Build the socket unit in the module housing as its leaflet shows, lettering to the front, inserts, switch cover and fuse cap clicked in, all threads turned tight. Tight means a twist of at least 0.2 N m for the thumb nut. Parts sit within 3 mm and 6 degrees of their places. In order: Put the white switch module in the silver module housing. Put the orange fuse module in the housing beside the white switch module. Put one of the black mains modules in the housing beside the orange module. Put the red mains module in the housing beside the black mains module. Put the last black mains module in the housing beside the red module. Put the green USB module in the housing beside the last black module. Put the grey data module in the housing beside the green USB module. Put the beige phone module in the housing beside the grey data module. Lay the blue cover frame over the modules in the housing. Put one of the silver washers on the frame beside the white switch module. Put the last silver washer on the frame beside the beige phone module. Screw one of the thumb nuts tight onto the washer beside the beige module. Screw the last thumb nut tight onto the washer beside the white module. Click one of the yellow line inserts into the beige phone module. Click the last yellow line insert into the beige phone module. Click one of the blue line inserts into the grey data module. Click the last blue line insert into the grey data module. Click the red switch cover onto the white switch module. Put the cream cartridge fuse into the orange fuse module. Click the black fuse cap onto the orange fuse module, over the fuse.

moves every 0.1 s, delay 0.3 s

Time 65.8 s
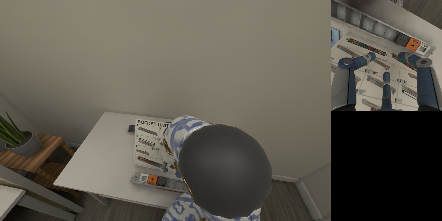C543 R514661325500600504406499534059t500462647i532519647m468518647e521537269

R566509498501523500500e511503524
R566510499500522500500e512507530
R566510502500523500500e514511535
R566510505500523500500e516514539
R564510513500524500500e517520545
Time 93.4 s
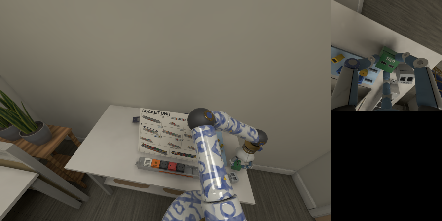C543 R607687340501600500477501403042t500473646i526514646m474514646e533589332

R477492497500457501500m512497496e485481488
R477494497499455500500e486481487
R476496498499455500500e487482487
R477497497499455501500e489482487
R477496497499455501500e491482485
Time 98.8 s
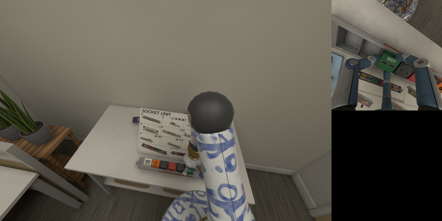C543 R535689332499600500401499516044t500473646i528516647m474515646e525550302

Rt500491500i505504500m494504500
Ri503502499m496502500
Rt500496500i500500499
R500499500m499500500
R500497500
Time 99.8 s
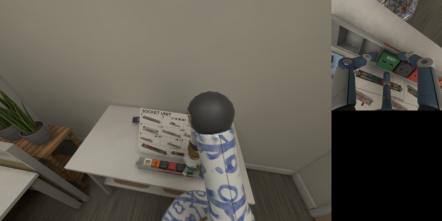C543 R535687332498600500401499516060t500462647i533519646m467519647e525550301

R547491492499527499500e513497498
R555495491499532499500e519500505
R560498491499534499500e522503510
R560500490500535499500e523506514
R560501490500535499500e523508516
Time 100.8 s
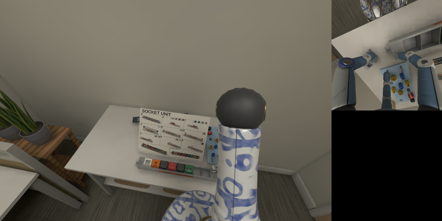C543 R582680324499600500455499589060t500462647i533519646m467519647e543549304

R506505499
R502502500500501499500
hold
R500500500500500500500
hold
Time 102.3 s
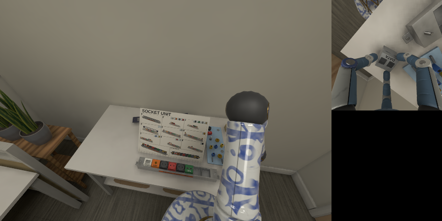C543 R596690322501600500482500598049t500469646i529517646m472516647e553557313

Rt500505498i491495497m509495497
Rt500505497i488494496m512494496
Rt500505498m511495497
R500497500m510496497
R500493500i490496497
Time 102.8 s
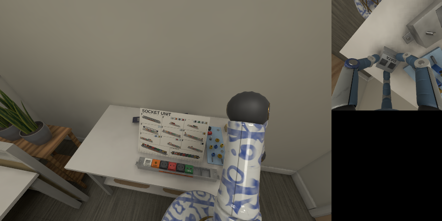C543 R596690322501600501482500598043t500473646i527515646m474514646e553558313

R499487500
R497480500500499500500m511497497
R489468501500492500500
R477460503500483500500e470475470
R459467506499470500500e467475467
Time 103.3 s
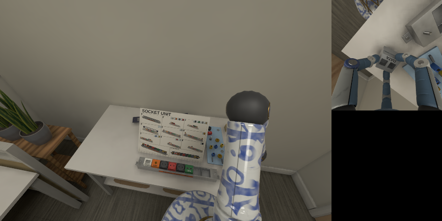C543 R596686322501600501482499598042t500474646i527515646m475514646e550554310

R445480510499459500500e472480467
R438491511499454500500e477486472
R437498510499453501500i489497497e481491479
R441502509499456501500
R449504509500462501500
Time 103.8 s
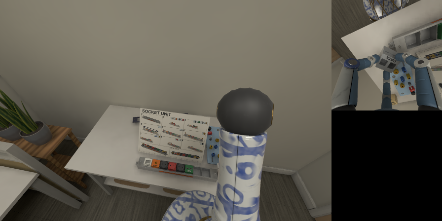C543 R579671325501600501443500582042t500474646i527515646m475514646e538544295

R464506506500473501500
R480508504500485501500
R491506502500493501500
R496503501t500504499i488497496m511497496
hold
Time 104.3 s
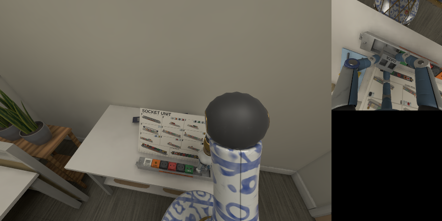C543 R550672329501600500403501523042t500474646i527515646m475514646e530541289

hold
Ri489497497m511498497
hold
hold
R501502500501500501500t500503499m512497496
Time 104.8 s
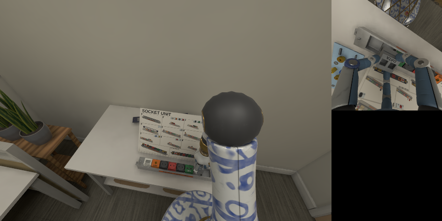C543 R547674330500600500401500516042t500474646i527516646m474514646e529542290

R501505500501501502500
R501508500
R500510500
R500511500
R500512500
R500513500
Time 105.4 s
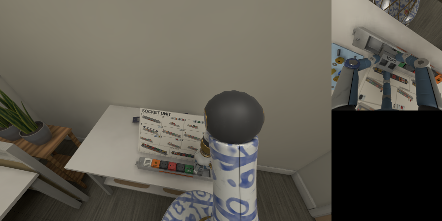C543 R548677330498600501402498517042t500474646i527516646m475515646e531543293

R500515500i488497496
R500516500m511498497
R500515500
R500509500t500502499i489497496
hold
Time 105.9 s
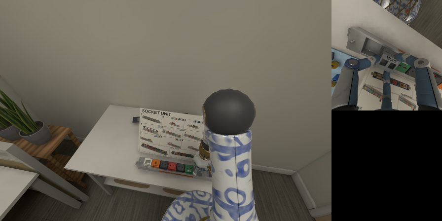C543 R548684330499600501402498517042t500474646i527516646m475515646e532547300

Rm512497496
Rm512498496
Ri491497498m509498498
Rt500501500i497499499m503499499
R500499500t500499500i500501500m499500500
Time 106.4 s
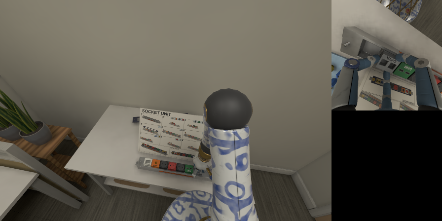C543 R548688330498600501402498517042t500474646i527516646m474515646e534549303

Rt500498500i501501500m499501500
Rt500498500i501501500m499501500
Rt500497500i502501500m498502500
Rt500497500i503502500m497502500
hold
Rt500496500i501501500
Ri499499500
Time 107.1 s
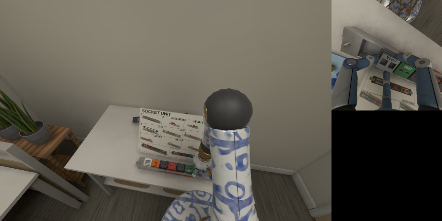C543 R548688330498600501402498517049t500470646i530517646m471517647e534549303

Rt500497501i499499500
R500498500
R500495500
R501489499500501500500e493494490
R505483498500504500500e493490485
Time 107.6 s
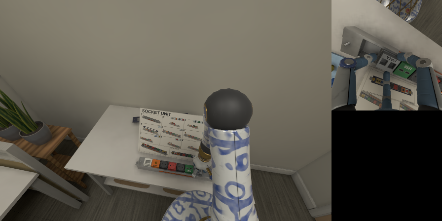C543 R548688330498600501402498517054t500466646i530517646m470517647e534549303

R518479493500514500500e499488482
R533479488500525500500
R545485483499535500500
R553491481498542500500
R556495480498544500500
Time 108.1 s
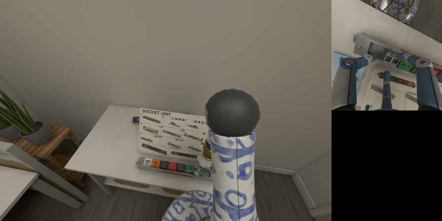C543 R553680328498600502405498532054t500465647i530517646m470517647e533545297

R557498479499544500500e517506512
R557498479499545499500
R556498480498544499500
R557498480498544499500
R557498480499544499500
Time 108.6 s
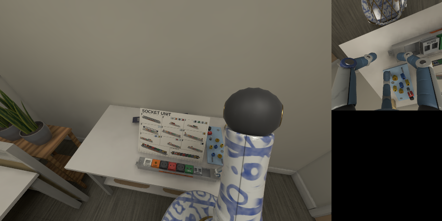C543 R582676317498600502456498590054t500465647i530517646m470517647e542544297

R557498479499545499500e526520522
R556498479499544499500e527524522
R551498482499540499500e528523517
R545498484500535499500e527521512
R533498488500526499500
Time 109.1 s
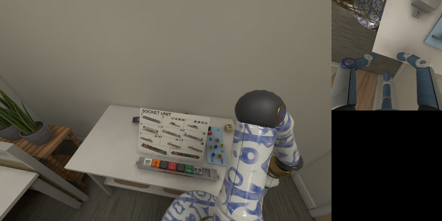C543 R617675305499600500545500589054t500465647i530517646m470517647e558555309

R521499492500516499500
R511499496500508499500
hold
hold
hold
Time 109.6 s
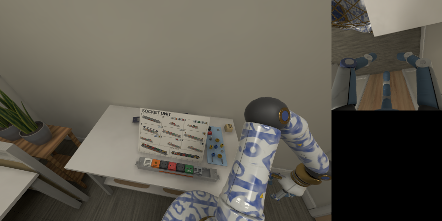C543 R632674299500600501578500562054t500465647i530517646m470517647e568563313

B502500500
B510500499
B520501499
B528501499
B533501498
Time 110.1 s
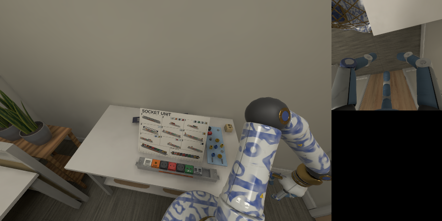C543 R633674300500600501578500562054t500465647i530517646m470517647e568563313

B534501498
B531501498
B525501498
B516501499
hold
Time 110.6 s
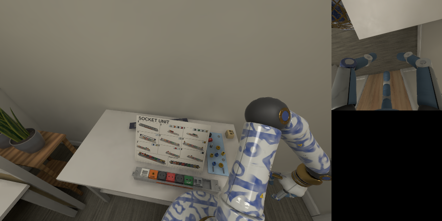C543 R633674299500600500578500562054t500465647i530517646m470517647e568562313

hold
hold
hold
R499500508500506500500t500498500i501501500m499501500
R497501517500512500500t500497500i503502500m497502500
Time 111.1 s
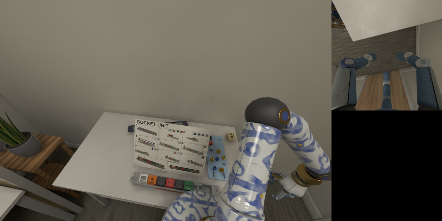C543 R633674299500600501578500562054t500465647i530517646m470517647e568563314

R495502530499521500500
R493503541499530500500
R492503550500537500500e476523523
R491504556500541500500
R490504559500543499500
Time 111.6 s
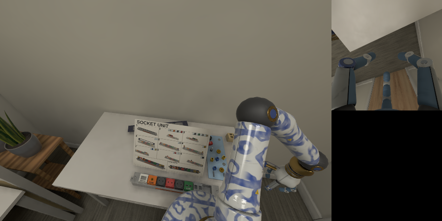C543 R631674309500600500591500542060t500463647i533519646m467519647e564565317

R490504560500544499500
R491504560501544499500
R491504560501543499500e488530515
R491504560501543500500e492531513
R490504560501544500500
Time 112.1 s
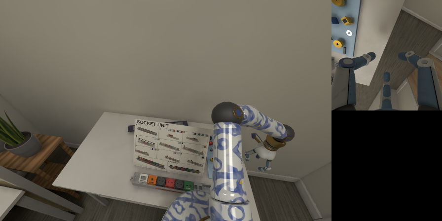C543 R625676340500600499594500465061t500462647i533519646m467519647e552579328

R491504560501544499500
R491505559501543499500
R493507554501539499500
R494508546502533499500
R496509531502523500500
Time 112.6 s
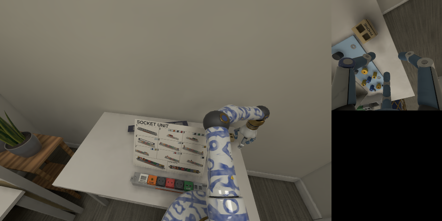C543 R619679373500600499539499408061t500462647i533519646m467519647e549595335

R499509517502513500500
R500506508502506500500
R500502503501502500500
R501500501
hold
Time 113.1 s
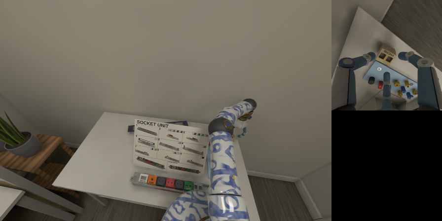C543 R616684391500600499494499400061t500462647i533519646m467519647e557607336

hold
hold
hold
R499507499501499499500t500505500i496498500m505497500
R498514499e493508502
R499515499501499500500t500505500i496498500e496509501
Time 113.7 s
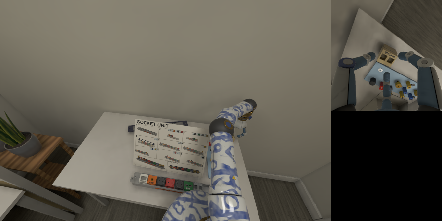C543 R616684391500600500494500400061t500462647i533519646m467519647e557607336

R500513499t500505500i496498500m505497500e500507501
R501507499t500505500i496498500m505497500
R500502500t500505500i496498500m505497500
Rt500501500i500499500m501499500
Rt500504499i496497499m506497498
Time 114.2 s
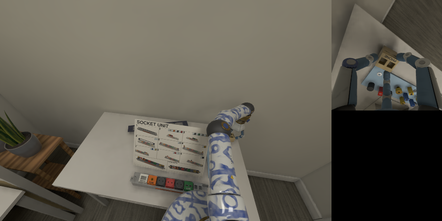C543 R616690390500600501496501400048t500470647i528517646m473516647e556610337

Rt500507497i491495497m510495496
Rt500508497i489495496m511494495
Rm510495496
R500497500
R500494500
R500490500
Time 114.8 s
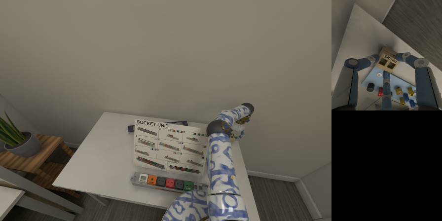C543 R616691391500600501496501400043t500473646i527515646m475514646e556611337

R500487500
R500481499
R500477499
R500479499
R500485500
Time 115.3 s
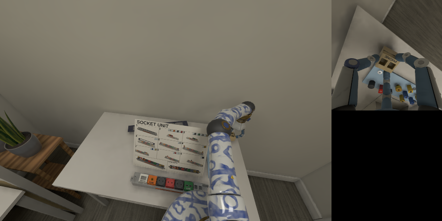C543 R616687391500600501496502400043t500473646i527515646m475514646e555608336

R500492500
hold
hold
hold
B500503500
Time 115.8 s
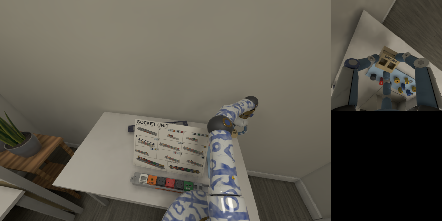C543 R616678390500600501496502400043t500473646i527515646m475514646e555603336

B499510500
B499521501
B498531502
Ri489497497m510496497 B498539502
B497544501
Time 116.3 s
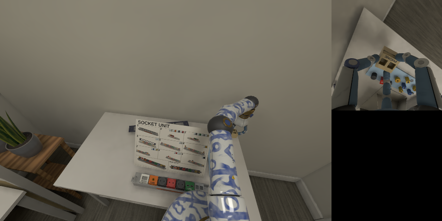C543 R616678390500600501496501400043t500473646i527515646m475514646e556603336

B497547501
B497548502
B497545502
B498539502
Rm512496496 B498531501
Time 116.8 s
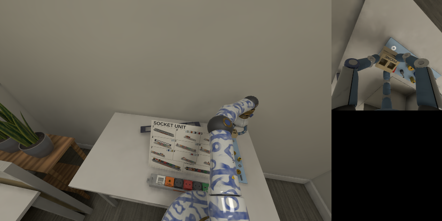C543 R616678390500600501496501400043t500473646i527516646m474515647e558603336

B499522501
B500511501
hold
hold
hold
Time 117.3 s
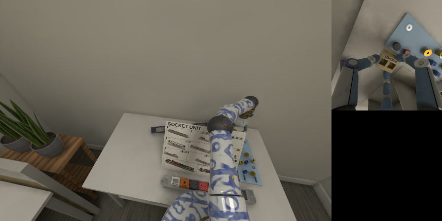C543 R616678390501600501496501400043t500473646i527516646m474515647e556603336

hold
hold
R503499492500505500500
R506497482500511500500
R511495470500520500500
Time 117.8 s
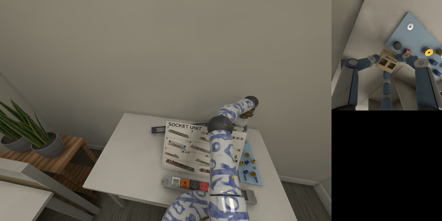C543 R616678390500600501496501400043t500473646i527516646m475515647e555603336

R517493459500528500500
R520492448499535501500e495488498
R521491441499539501500e497490498
R516492437499541501500t500505498i489495496m512497496e495488497
R508492435499540501500e493488497
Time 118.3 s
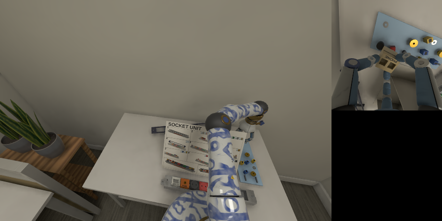C543 R622676375500600502461502408043t500473646i527516646m475515647e552598335

R497492435498537500500e487487497
R486494437498534500500e482488497
R475495439498530501500e477489497
R467496442498527501500e473490496
R462497445498524501500e471490495
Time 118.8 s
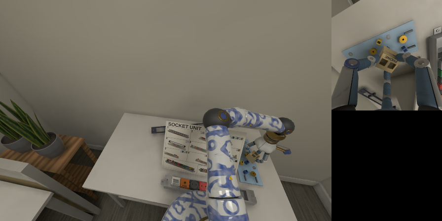C543 R627671341501600502410501457043t500473646i527516646m475516647e547591334

R460498449498521501500e471493495
R463500454498519501500t500504499i489497496m511496496
R468503461498516501500
R478506473498511501500
R489507486499506501500
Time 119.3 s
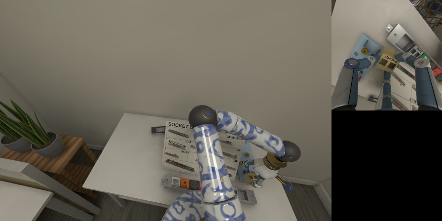C543 R608670311501600501400501502043t500473646i527516646m475516647e533585331

R496506494
R498503497
hold
hold
hold
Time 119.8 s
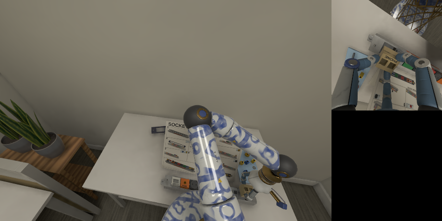C543 R600673301500600501401500516043t500473646i527516646m475515646e528584330

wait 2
R501504500
R501509500499500500500
R501511500
R500511500i488497497
R501511500e500509505
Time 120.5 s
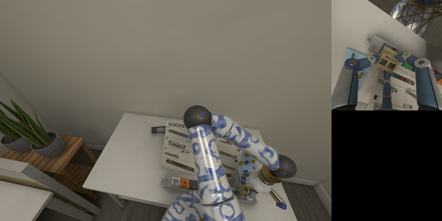C543 R600674301500600500401500516043t500473646i527516646m475515646e529585330

R500512500500500499500
R500513500
R500515500
R500517500
R500515500m511495496
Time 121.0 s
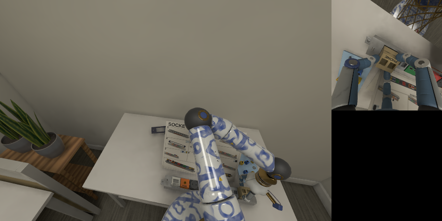C543 R600680301500600499401500516043t500473646i527516646m475515646e530589332

R500509500
hold
Rt500503499
hold
Ri491498497m508497497
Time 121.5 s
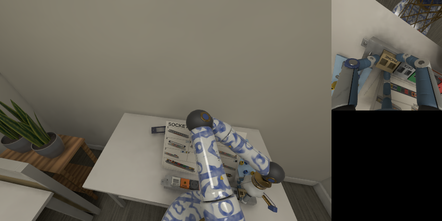C543 R600688301501600499401501516043t500473646i527517646m475515646e532593334

Rt500501499i497499499m503499499
R501498500500499500500t500499500i501500500m499500500
R501497500500496500500t500499500i501501500m499501500
R500495500500492500500t500498500i501501500m499501500
R499493500500486500500t500497500i502501500m498501500e498498498
R500492500500482501500t500496500i503502500m497502500e498497499
R500490500500487500500t500495500i502501500e499495497
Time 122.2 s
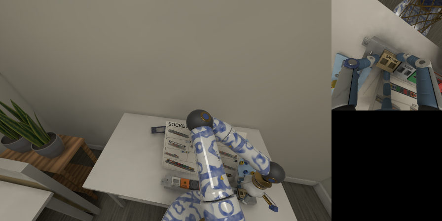C543 R600687301501600499401501510047t500472646i529517646m473516647e532592333

R500490500t500496500i500499500m498501500e497494497
R500494499t500497500i499499500e500497498
R500498500e501500499
hold
hold
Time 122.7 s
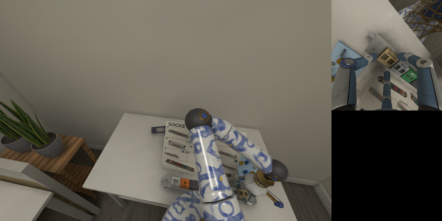C543 R600683301501600499400501492054t500466646i531518646m470518647e530590332

hold
hold
R503492502t500494500i506503500m494503500
R507484507500499500500t500488500i510506500m489506500
R518482518500496501500t500484500i514508500m486508500
R530483530500494501500t500484500i514508500m486508500e515499502
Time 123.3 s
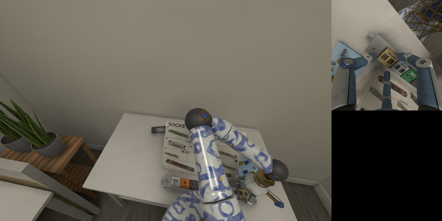C543 R601682301501600499400501492055t500465646i530518646m470518647e530590332

R541486540500491500500e523504504
R546489545501487500500e530505504
R548490547501485500500e535506503
R548490548501483499500e537508502
R545491552502482499500e536508500
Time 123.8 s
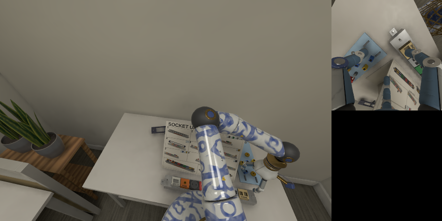C543 R615673316500600499402500481094t500444646i547528646m453528647e536588332

R539492556502481499500e535510499
R522494560502480499500
R502497563502479499500
R477501557502478499500
R458505549503478500500e471503505
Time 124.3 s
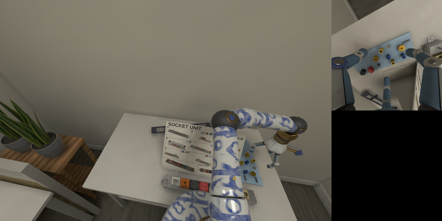C543 R637668344500600499414499450096t500444646i548528646m452528647e556593333

R445507540503478500500e458501505
R440508532502479500500e454498502
R438508528501480500500e454497499
R437508527501480500500e457498497
R438508527501480500500e461500496
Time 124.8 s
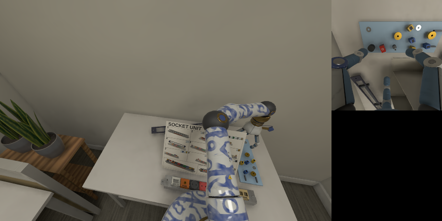C543 R619670371500600501441501419097t500444646i548528646m452528647e548596335

R438508527500481500500e463502494
R439508527500482500500e468504494
R439508527501483501500e471504493
R438508527501485501500e474505493
R439508527501486500500e477508494
